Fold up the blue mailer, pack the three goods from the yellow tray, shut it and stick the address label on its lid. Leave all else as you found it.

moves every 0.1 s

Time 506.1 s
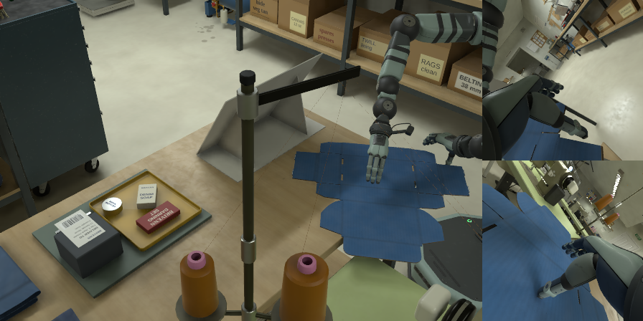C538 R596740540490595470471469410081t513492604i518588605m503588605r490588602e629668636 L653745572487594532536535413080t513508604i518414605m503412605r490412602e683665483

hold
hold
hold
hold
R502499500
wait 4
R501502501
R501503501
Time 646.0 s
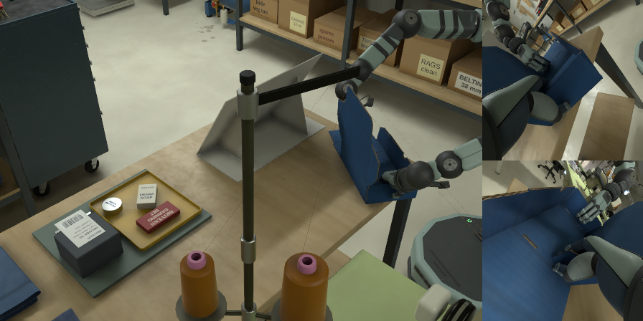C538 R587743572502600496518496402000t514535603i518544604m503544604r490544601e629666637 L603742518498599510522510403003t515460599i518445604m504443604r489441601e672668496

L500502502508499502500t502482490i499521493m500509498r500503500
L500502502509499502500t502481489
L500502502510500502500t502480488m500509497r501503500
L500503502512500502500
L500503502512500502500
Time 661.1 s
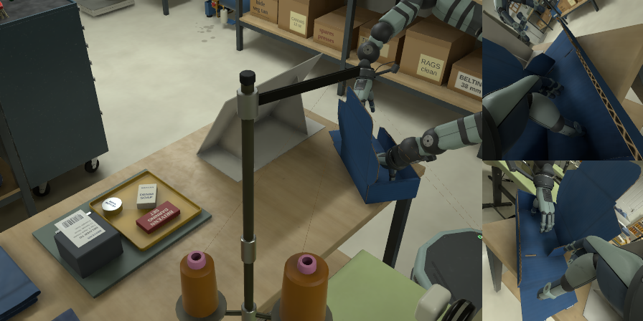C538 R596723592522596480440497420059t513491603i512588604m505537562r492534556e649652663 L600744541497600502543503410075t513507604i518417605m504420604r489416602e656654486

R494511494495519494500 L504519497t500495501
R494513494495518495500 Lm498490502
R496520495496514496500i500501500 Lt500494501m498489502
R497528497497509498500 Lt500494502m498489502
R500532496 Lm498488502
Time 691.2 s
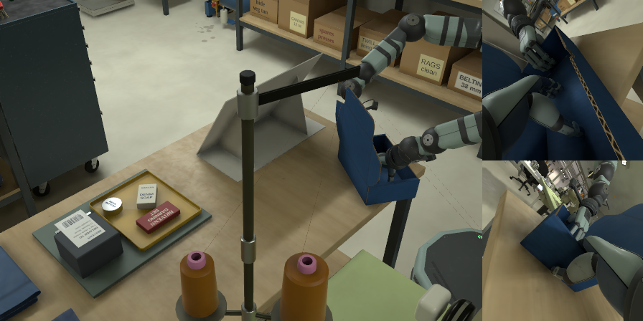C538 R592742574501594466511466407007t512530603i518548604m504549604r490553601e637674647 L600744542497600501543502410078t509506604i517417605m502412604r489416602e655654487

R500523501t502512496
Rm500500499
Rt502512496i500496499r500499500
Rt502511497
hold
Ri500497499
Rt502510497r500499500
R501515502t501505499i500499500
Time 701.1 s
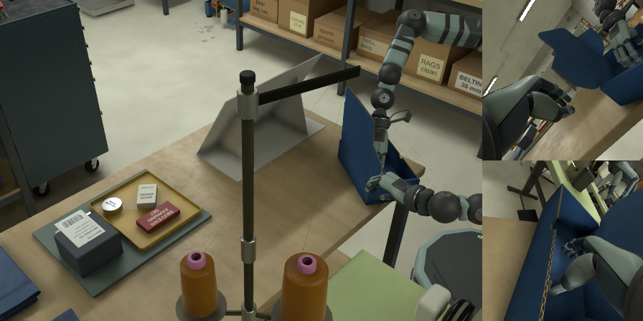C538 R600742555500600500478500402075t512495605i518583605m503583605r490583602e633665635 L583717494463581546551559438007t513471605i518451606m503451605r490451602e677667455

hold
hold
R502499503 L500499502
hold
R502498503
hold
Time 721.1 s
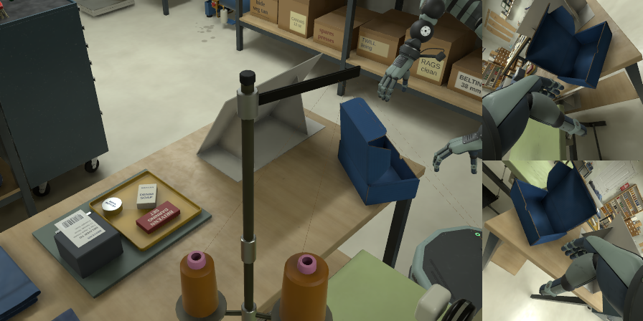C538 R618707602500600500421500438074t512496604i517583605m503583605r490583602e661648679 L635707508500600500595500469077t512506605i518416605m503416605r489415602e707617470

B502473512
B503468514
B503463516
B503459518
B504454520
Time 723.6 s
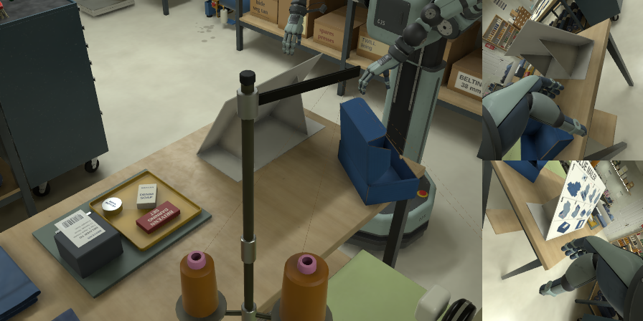C538 R544707688500600500459500409074t512496604i517583605m503583605r490583602e549648774 L603707613500600500599500517077t512506605i518416605m503416605r489415602e686617610

B505441526
B505444524
B504448522
B504452521
B504457519
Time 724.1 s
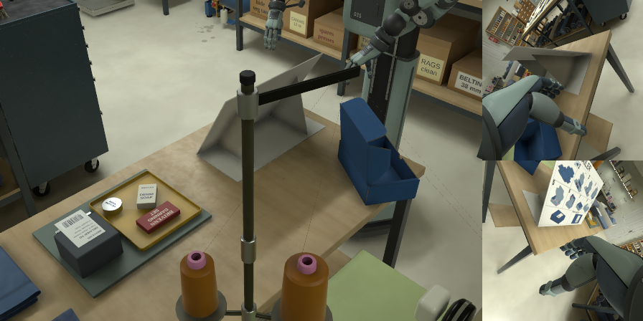C538 R528707698500600500467500406074t512496604i517583605m503583605r490583602e525648785 L592707628500600500597500525077t512506605i518416605m503416605r489415602e675617634

B504461517
B503467515
B502471513
B501477510
B501482507
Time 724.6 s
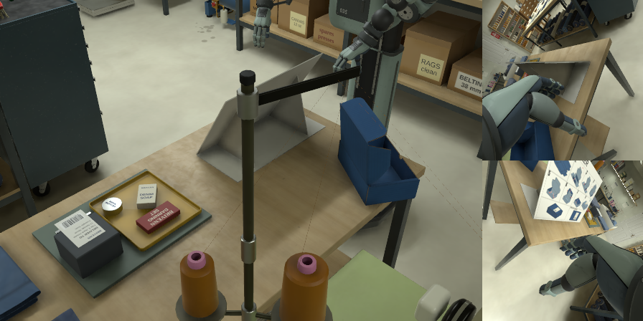C538 R518707704500600500471500404074t512496604i517583605m503583605r490583602e509648791 L586707637500600500596500529077t512506605i518416605m503416605r489415602e668617647

B501488505
B501493503
B500496503
B500495506
B501490512
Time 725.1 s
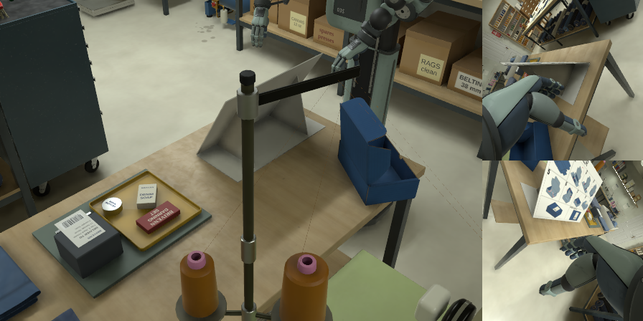C538 R517707704500600500473500404074t512496604i517583605m503583605r490583602e506648792 L585707638500600500595500531077t512506605i518416605m503416605r489415602e666617651

B501483519
B501476526
B502470533
B503465540
B504460546
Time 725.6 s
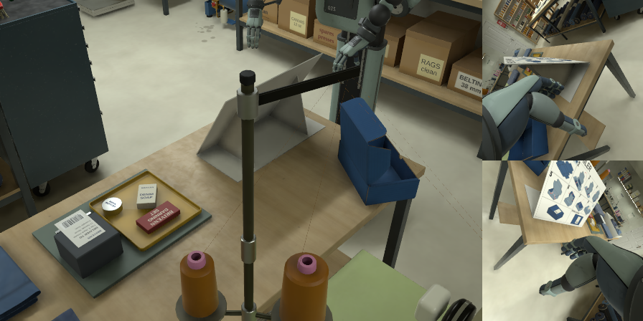C538 R511707701500600500484500401074t512496604i517583605m503583605r490583602e492648788 L587707644500600500591500541077t512506605i518416605m503416605r489415602e665617663

B504455552
B505450557
B505446563
B506442567
B507438571
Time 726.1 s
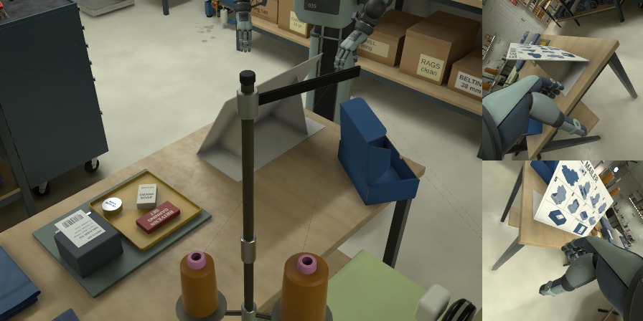C538 R501707694500600500506500400074t512496604i517583605m503583605r490583602e465648774 L588707654500600500580500561077t512506605i518416605m503416605r489415602e661617690

B507435574
B508432578
B508430580
B509429582
B509428584
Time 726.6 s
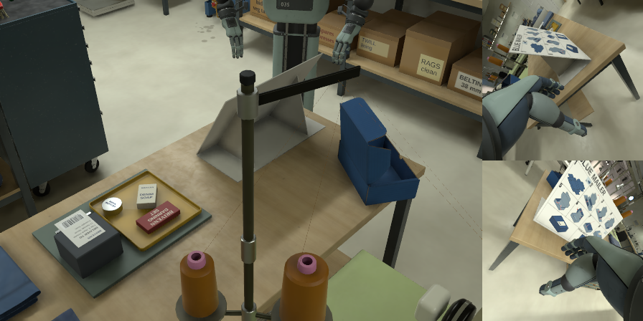C538 R491707681500600500534500406074t512496604i517583605m503583605r490583602e434648748 L585707668500600500559500581077t512506605i518416605m503416605r489415602e646617722

B509427584
B508426584
B508427584
B509428583
B509430581
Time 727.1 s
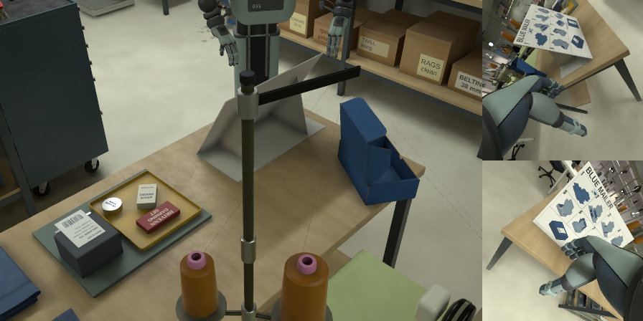C538 R485707665500600500561500421074t512496604i517583605m503583605r490583602e410648712 L579707681500600500532500595077t512506605i518416605m503416605r489415602e620617750

B508431579
B507434576
B507437572
B507440569
B506444565
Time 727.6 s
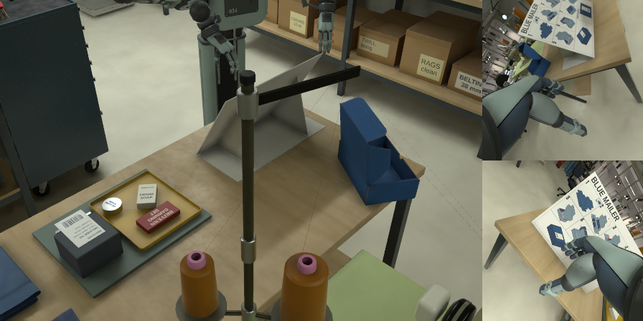C538 R484707650500600500580500440074t512496604i517583605m503583605r490583602e399648675 L570707690500600500506500600077t512506605i518416605m503416605r489415602e591617768

B505448559
B504453553
B504458548
B503464543
B502469536
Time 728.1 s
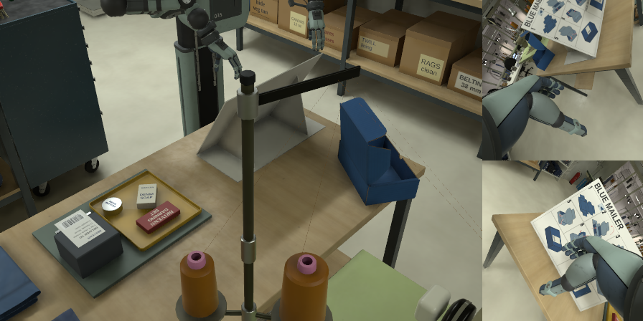C538 R485707640500600501589500455074t512496604i517583605m503583605r490583602e398648648 L563707694500600500488500599077t512506605i518416605m503416605r489415602e569617776

B501474529
B501480522
B501487516
B501493509
hold
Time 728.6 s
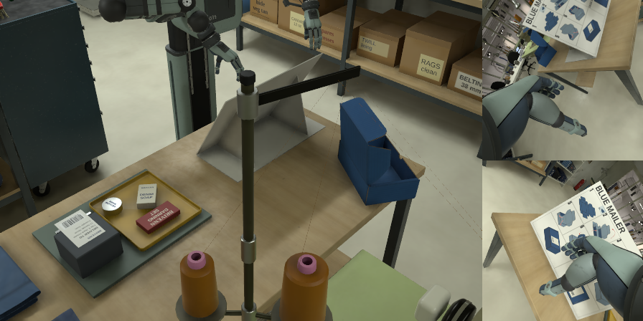C538 R486707636500600500592500460074t512496604i517583605m503583605r490583602e398648637 L561707696500600500482500598077t512506605i518416605m503416605r489415602e559617778

hold
hold
hold
hold
hold
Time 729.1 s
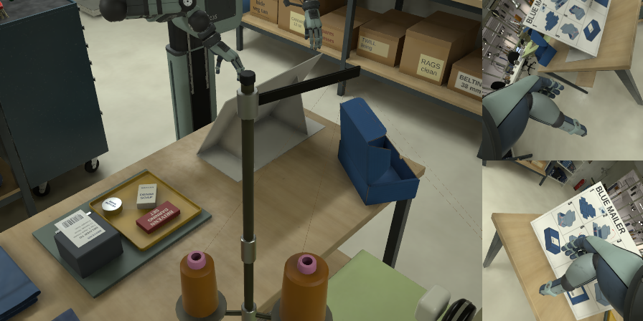C538 R487707637500600500592500460074t512496604i517583605m503583605r490583602e398648637 L561707696500600500482500598077t512506605i518416605m503416605r489415602e559617778

hold
hold
B500499500
B501495501
B501489501
B502482502
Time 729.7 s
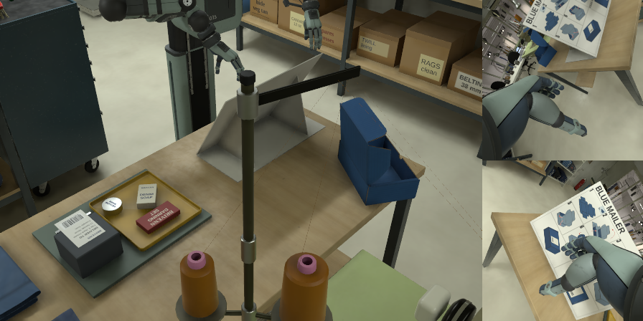C538 R486706636500600500592500461074t512496604i517583605m503583605r490583602e397648636 L560707695500600500482500598077t512506605i518416605m503416605r489415602e558617777

B503476503
B504470504
B504465504
B504460504
B505455505
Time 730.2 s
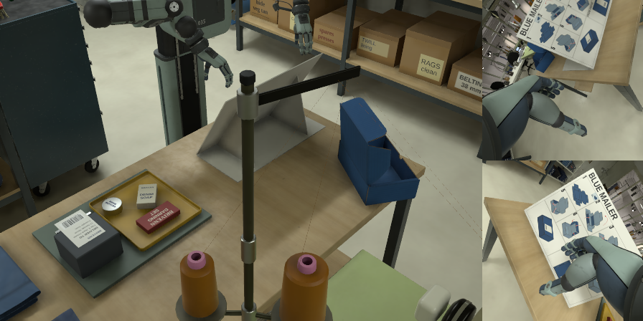C538 R476707624500600500592500462074t512496604i517583605m503583605r490583602e387648623 L549707685500600500481500598077t512506605i518416605m503416605r489415602e546617766

B506450506
B507445507
B507441507
B508438507
B508435507
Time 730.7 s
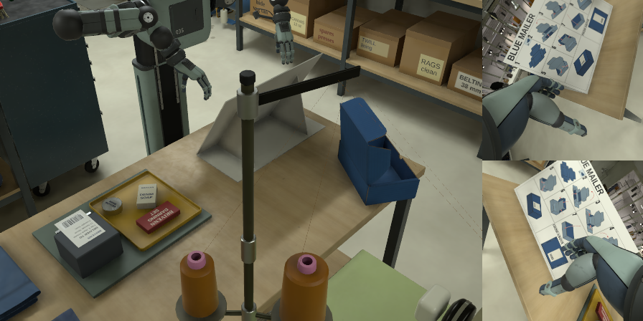C538 R458707604500600500593500464074t512496604i517583605m503583605r490583602e370648601 L530707666500600500478500598077t512506605i518416605m503416605r489415602e525617748

B508432508
B508430508
B509428508
B509427509
B509426509
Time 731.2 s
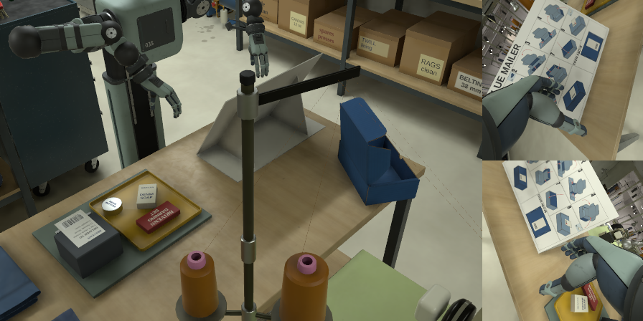C538 R437707578500600500594500467074t512496604i517583605m503583605r490583602e349648572 L507707642500600500475500597077t512506605i518416605m503416605r489415602e499617723

B509426509
B509426508
B509427509
B509428508
B509430508
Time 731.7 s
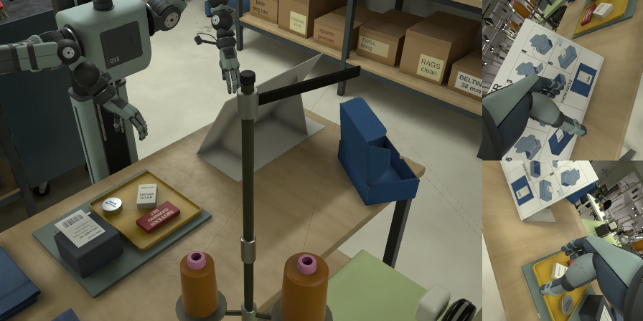C538 R417707552500600500595500469074t512496604i517583605m503583605r490583602e327648541 L485707618500600500473500596077t512506605i518416605m503416605r489415602e473617697

B508433508
B508436508
B507439507
B507442506
B506446506
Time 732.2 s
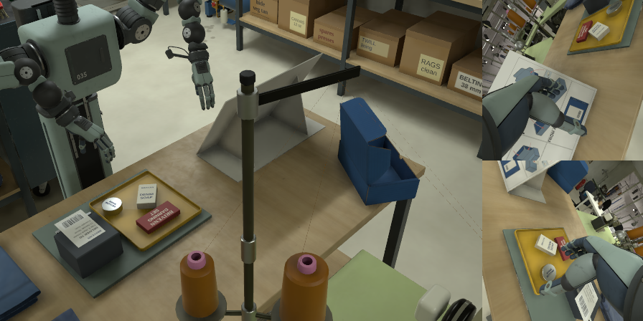C538 R397707524500600500596500472074t512496604i517583605m503583605r490583602e310648513 L463707592500600500470500595077t512506605i518416605m503416605r489415602e452617673

B506451506
B505456506
B505461505
B504466504
B503472503
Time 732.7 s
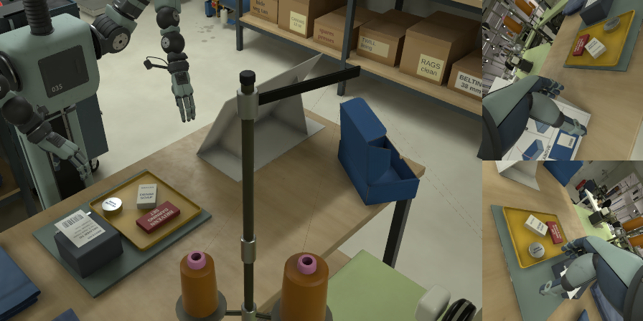C538 R386707507500600500597500474074t512496604i517583605m503583605r490583602e298648495 L450707576500600500468500595077t512506605i518416605m503416605r489415602e437617657

B502478502
B502484502
B502490501
B501495501
hold
